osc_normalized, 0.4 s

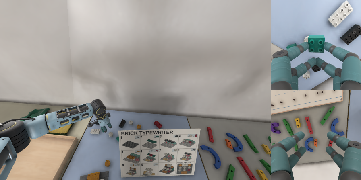R 202 -621 261, 0 0 -100, 28 96 0, 45, tips 19 -31 131, 19 30 131, -19 30 131, -19 -30 131. L 463 190 102, 0 0 -100, 80 60 0, 24, tips 18 21 129, 19 -20 130, -19 -5 125, -19 5 125. Base. Camera 137 -4 737, 74 -2 -67, -3 -100 0

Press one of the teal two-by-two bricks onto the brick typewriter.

[-0.001, 0.000, 0.000, 0.000, 0.000, 0.000, 0.19, 0.000, 0.000, 0.000, 0.000, 0.000, 0.000, 0.000, 0.000, 0.000, 0.000, 0.000, 0.000, -0.003, 0.001, 0.001, 0.000, 0.000, 0.000, 0.82, 0.000, 0.000, 0.000, 0.000, 0.000, 0.000, 0.000, 0.000, 0.000, 0.000, 0.000, 0.000, -0.152, 0.046, 0.335]
